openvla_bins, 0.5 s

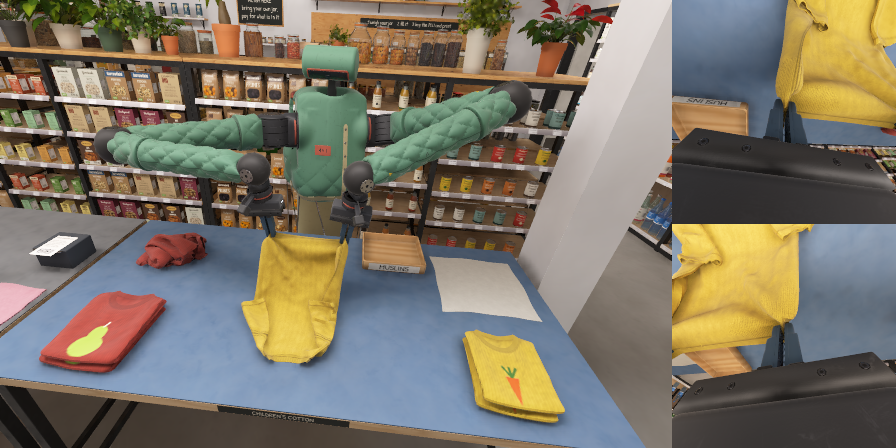R -198 26 959, 10 82 56, -99 1 16, 4. L 26 46 942, -17 79 58, -98 -22 0, 5. Base. Camera 711, 5 -87 -49

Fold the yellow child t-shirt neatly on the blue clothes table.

125 113 91 121 126 127 15 127 113 92 122 125 127 14 128 128 128
